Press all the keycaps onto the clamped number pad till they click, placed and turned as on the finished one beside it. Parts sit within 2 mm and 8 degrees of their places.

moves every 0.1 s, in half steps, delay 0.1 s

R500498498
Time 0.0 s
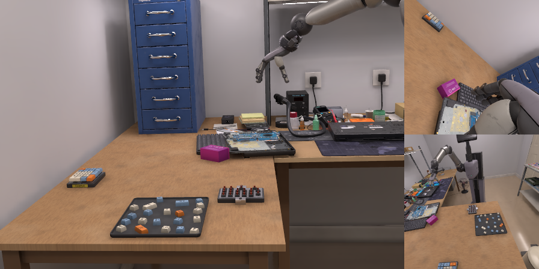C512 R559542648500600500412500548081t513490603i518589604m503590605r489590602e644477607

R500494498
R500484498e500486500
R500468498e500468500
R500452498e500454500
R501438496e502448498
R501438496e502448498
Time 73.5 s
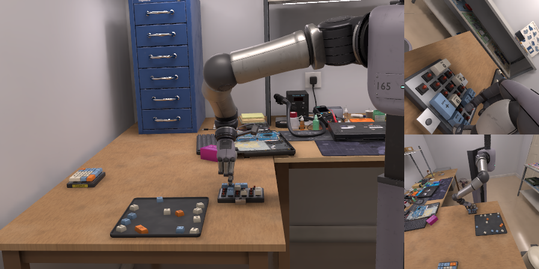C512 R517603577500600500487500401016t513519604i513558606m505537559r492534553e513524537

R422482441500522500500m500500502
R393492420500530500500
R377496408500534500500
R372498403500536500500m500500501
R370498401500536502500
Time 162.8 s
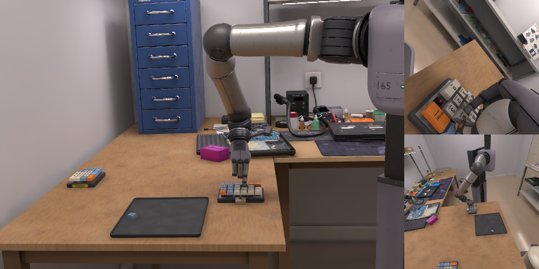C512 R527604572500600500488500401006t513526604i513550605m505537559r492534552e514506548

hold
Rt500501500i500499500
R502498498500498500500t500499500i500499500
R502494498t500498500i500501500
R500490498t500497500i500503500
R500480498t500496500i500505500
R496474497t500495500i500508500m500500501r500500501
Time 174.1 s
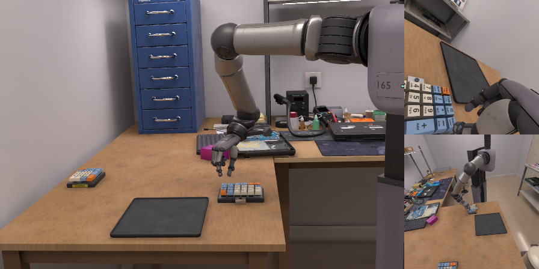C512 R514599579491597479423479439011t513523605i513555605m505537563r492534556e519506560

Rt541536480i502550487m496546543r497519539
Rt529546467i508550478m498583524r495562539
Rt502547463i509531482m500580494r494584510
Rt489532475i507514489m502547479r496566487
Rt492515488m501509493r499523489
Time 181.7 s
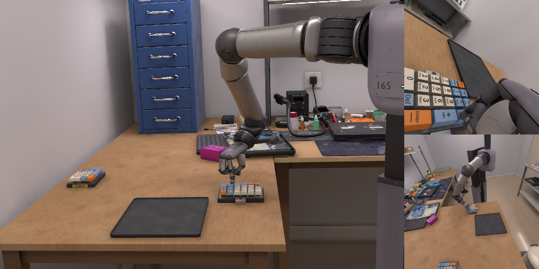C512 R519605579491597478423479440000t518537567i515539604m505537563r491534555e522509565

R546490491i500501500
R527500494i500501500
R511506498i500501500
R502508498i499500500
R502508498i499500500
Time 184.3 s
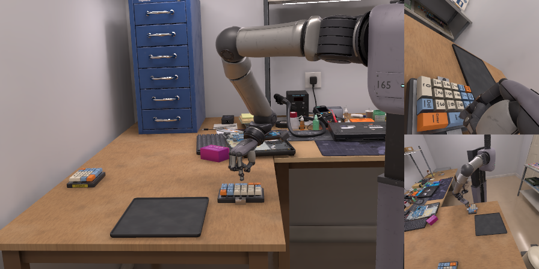C512 R526603579491597478423479440000t518537567i514540605m505537563r491534555e522508566

R499500496500498500500
R499502496
R499504496i500501500
R500504498
R500504498
R500506498i500501501
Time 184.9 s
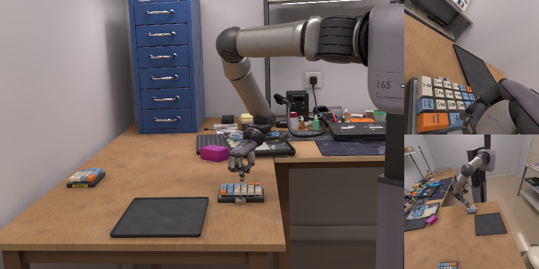C512 R526604578491597478423479439000t518537567i515539604m505537563r491534555e522508566

R500508498i500501500
R502514500i500501500
R504520501
R504518501i499503501
Ri499503501
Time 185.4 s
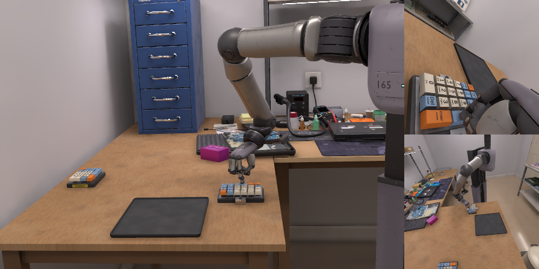C512 R526605578490597478423479439000t518537567i515539604m505537563r491534555e524509568

Ri499503501
Ri499503501
hold
hold
R498506498
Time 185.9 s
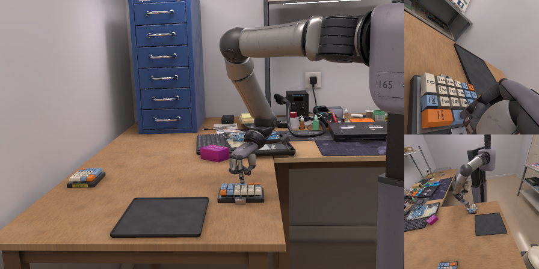C512 R526605578490597478423478439000t518537567i514541605m505537563r491534555e524509568

R498488498
R513482496i500501500
R535480493i500497499
R550486492
R548494491i501497499
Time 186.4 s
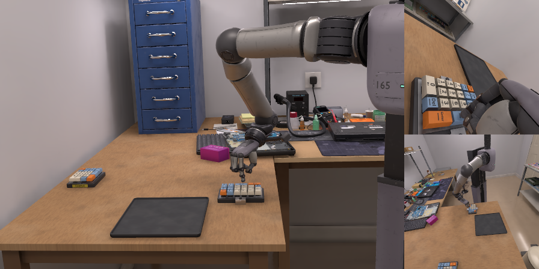C512 R529603578491597478423479439000t518537567i514541605m505537563r491534555e523509567

R533500495i500499500
R519502497
R511504498i500501500
R505506497
R502508498
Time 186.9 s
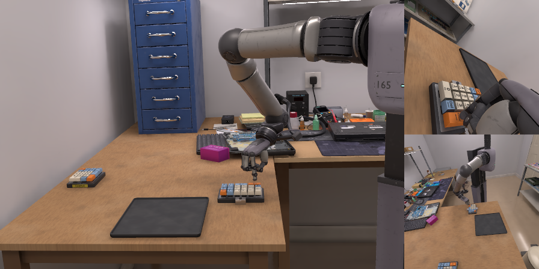C512 R535603577491597478423479439000t518537567i515539604m505537563r491534555e524509568

R500510498
R500514500i500501500
R502520500
R502518500i499503501
hold
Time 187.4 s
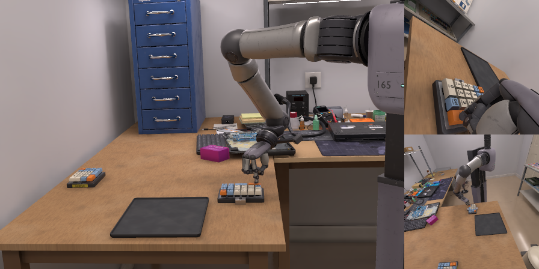C512 R536605577491597478423479439000t518537568i515537603m505537563r491534555e526510571

hold
Ri499505502
hold
hold
R498502498i499506502
R498484498i499507502
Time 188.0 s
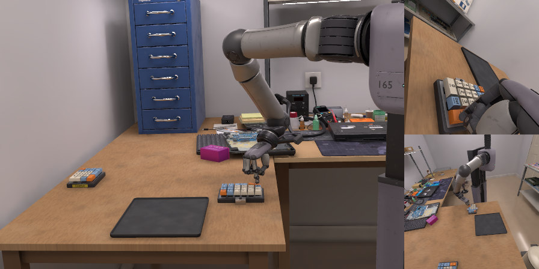C512 R536605578491597478423479439000t518537567i515537603m505537563r491534555e526510571

R496478497
R499480496
Ri500499500
hold
Ri500497499
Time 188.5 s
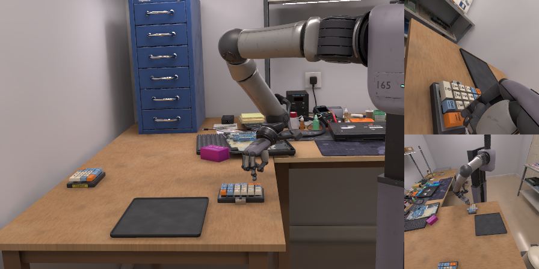C512 R535603577491597478423479439000t518537567i514543605m505537563r491534555e524509568

hold
hold
hold
Ri500499500
hold
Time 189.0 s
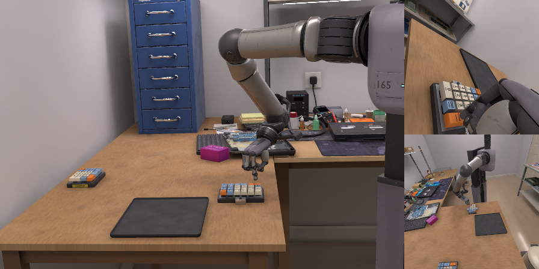C512 R536603577491597478423479439000t518537567i514540604m505537563r491534555e524509568

Ri500500501
hold
R498500498
R497502495
R497504495
R499504496
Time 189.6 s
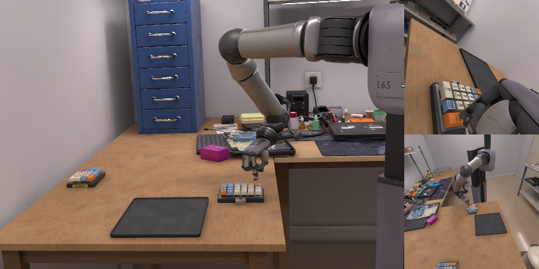C512 R535603577491597478423479439000t518537567i515539604m505537563r491534555e524509568

R500504498
R500504498
R500506498
R500510498
R502516500
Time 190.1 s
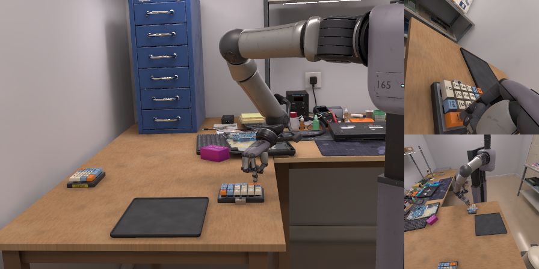C512 R535604577491597478423479439000t518537567i515539604m505537563r491534555e525510569

R502520500
R502518500
Ri500501501
R500518500
hold
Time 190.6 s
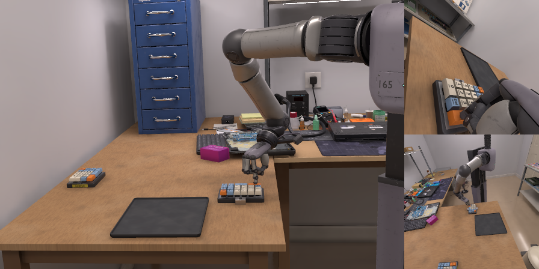C512 R535605577490597478423478439000t518537567i514541605m505537563r491534555e526510571

hold
R500500498i500499500
R501486496
R505480481
R512480463
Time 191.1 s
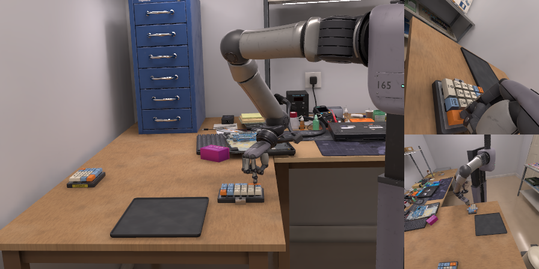C512 R535604577491597478423479439000t518537567i514541605m505537563r491534555e525510570

R514490464
R508500477
R503506492
R500506498
R500508498
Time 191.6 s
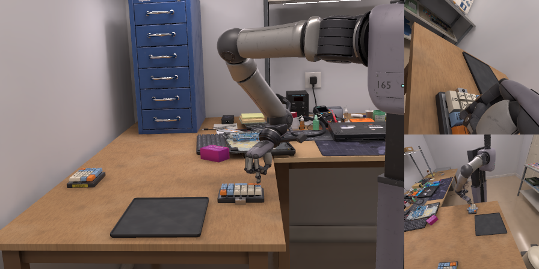C512 R537603572491597478423479439000t518537567i515540605m505537563r491534555e523509567

R500510498
R502516498
R504520501
R504518501
hold
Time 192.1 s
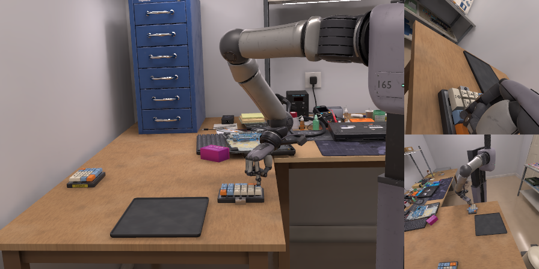C512 R537605572490597478423479440000t518537567i514541605m505537563r491534555e524510569

hold
hold
R500498498
R496484497i500498499
R482480497i500497499
R468482499i500499500
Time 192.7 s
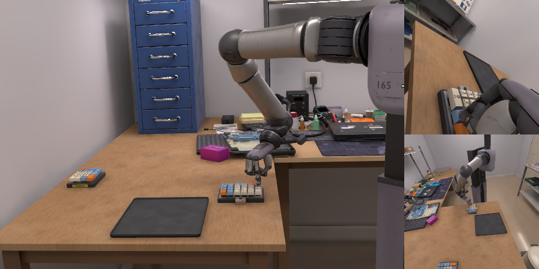C512 R537604573491597478423479439000t518537567i515540604m505537563r491534555e524510568

R472492498
R482500499
R492504499i500501500
R498506500
R500508498
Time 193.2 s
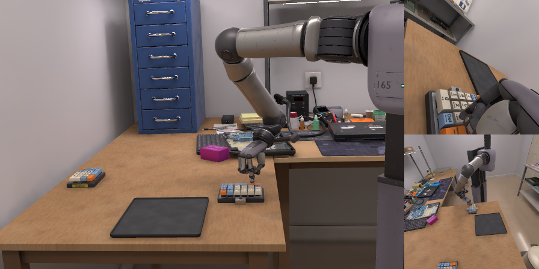C512 R532603573491597478423479439000t518537567i515539604m505537563r491534555e522509565

R502510498i500501501
R502516498
R502520500
R502518500
Ri499503501
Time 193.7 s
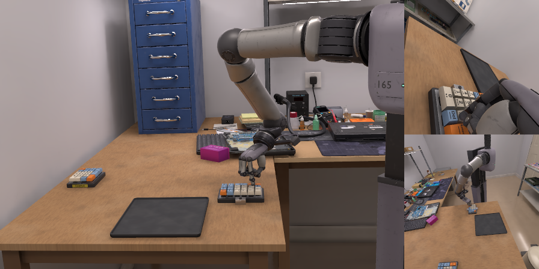C512 R533605573490597478423479440000t518537567i515538604m505537563r491534555e523509567

R500516500
Ri499503501
hold
R500512500i499504501
R500496500
R498482500
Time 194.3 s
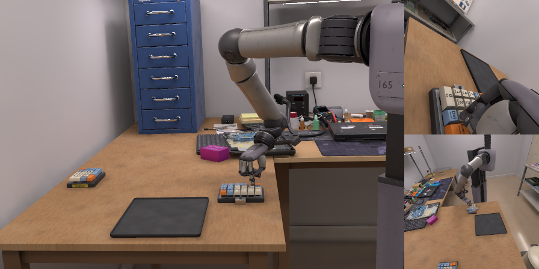C512 R533605573491597478423479439000t518537567i515540604m505537563r491534555e523510567

R496478497i499505502
R501482496i500499500
hold
hold
hold
